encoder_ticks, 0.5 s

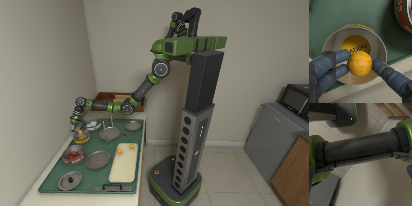R joints -5 80 126 -4 115 2, 275 -196 1514, 0 0 -100, 100 0 0, 126, tips 0 -75 146, 12 74 147, -12 74 147. L joints 47 31 69 -34 -78 -121, 448 707 932, -1 0 -100, -27 96 0, 29, tips 0 24 145, 12 -22 147, -12 -23 147. Torso joints 699. Base. Camera -605 895 1697, 65 -59 -48, -66 -75 3
1991,2956,3478,2007,3352,2075,126,0,-75,146,12,74,147,-12,74,147,2586,2398,2829,1661,1158,671,29,0,24,145,12,-22,147,-12,-23,147,699,0,0,2048

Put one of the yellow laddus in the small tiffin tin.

1991,2955,3477,2007,3353,2075,126,0,-75,146,12,74,147,-12,74,147,2585,2393,2766,1652,1222,710,14,0,20,144,12,-19,146,-12,-20,146,699,0,0,2048
